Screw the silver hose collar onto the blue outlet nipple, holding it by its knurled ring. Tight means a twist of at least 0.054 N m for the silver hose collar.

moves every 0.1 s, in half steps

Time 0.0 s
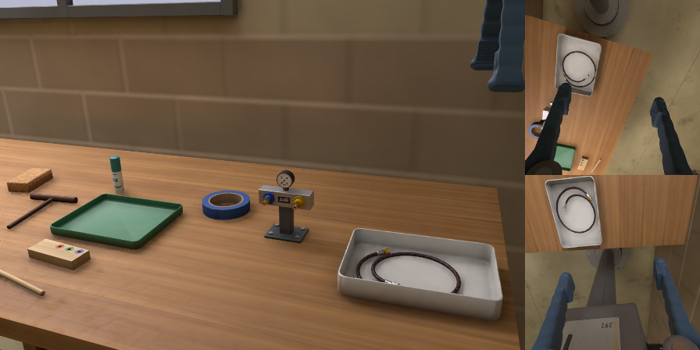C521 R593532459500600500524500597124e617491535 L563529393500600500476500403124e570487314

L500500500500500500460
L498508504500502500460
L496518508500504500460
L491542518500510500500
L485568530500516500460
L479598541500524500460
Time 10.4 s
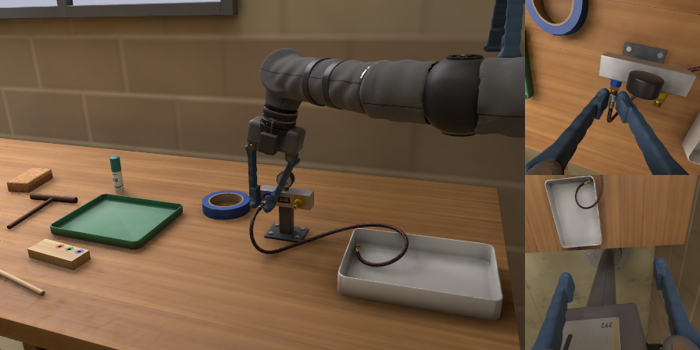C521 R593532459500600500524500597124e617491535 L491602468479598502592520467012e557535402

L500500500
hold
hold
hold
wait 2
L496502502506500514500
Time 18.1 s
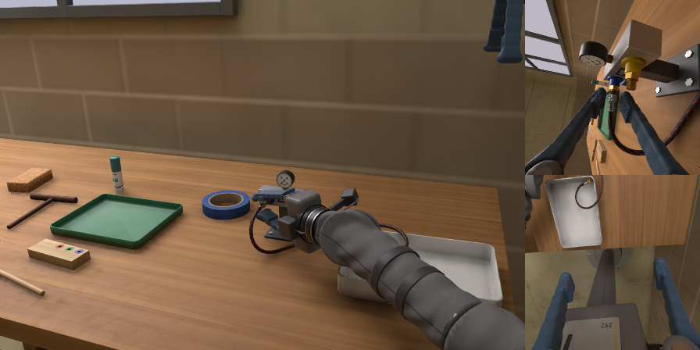C521 R593532459500600500524500597124e617491535 L490601471444515581517598493022e572594347

L500504502474500429500e418396499
L502506500465500405500
L506508496457500393500
L508508492456500387500
L512502494457502391500
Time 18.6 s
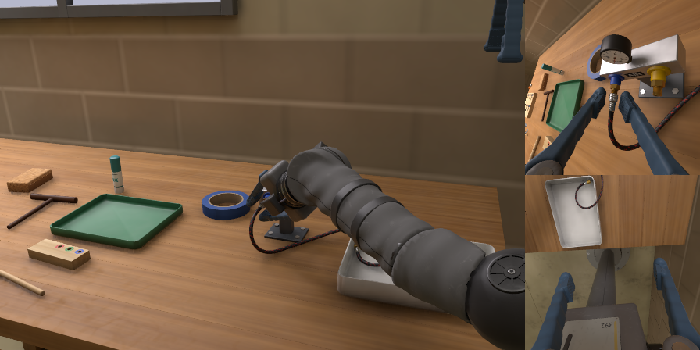C521 R593532459500600500524500597124e617491535 L490603471465559573568570476022e555570351

L512494496465502407500
L512490500474502429500
L510492500480502443500
L506496500482500451500
L504498500483500457500
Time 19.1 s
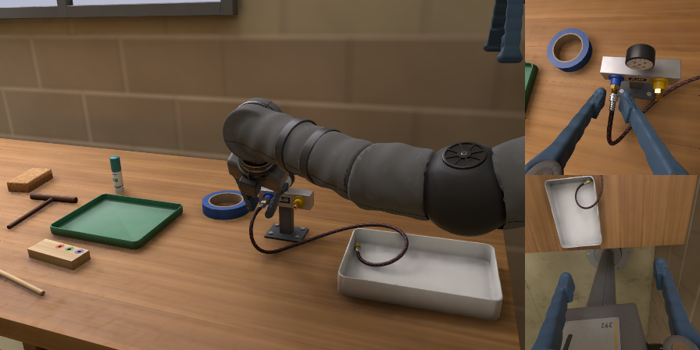C521 R593532459500600500524500597124e617491535 L491603470503580560592522466022e549552373

L504496500489500470500
hold
hold
hold
hold
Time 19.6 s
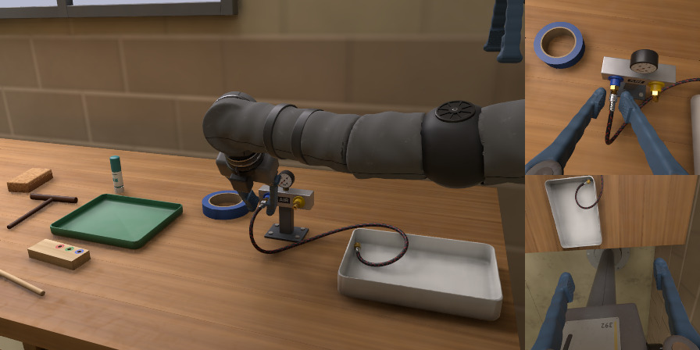C521 R593532459500600500524500597124e617491535 L492602470514581556594508466022e551545385

hold
L500502500498500500478
hold
L500500500
hold
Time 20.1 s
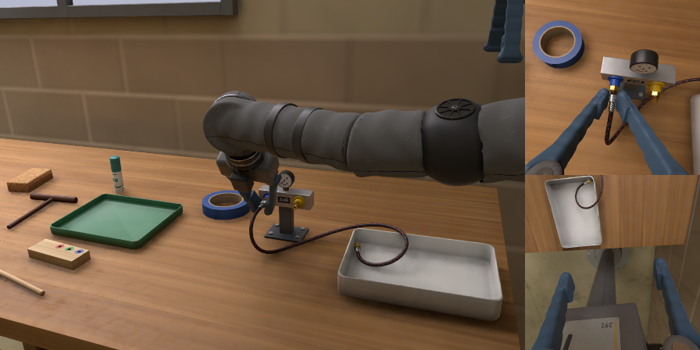C521 R593532459500600500524500597124e617491535 L492603470514582556594507465012e551545386

hold
hold
L498500500502498502500
L496500500506500514500
L496500500509500526500
L496500500515500536500
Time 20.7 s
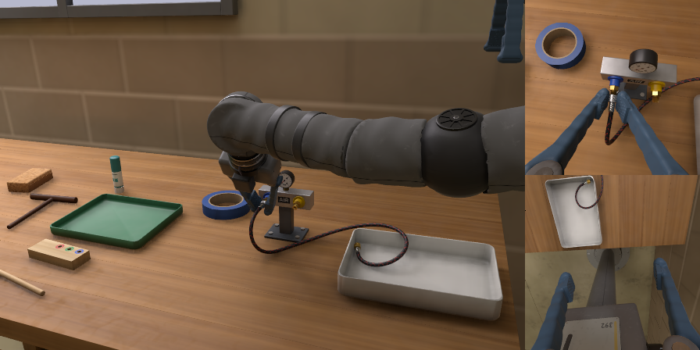C521 R593532459500600500524500597124e617491535 L492603470509582557593513466012e550548380

L496500500517500541500
L496500500519500545500e503562400
L494500500524500563500e516578390
L492500500531500583500e530598381
L492498502537500599500e548616385
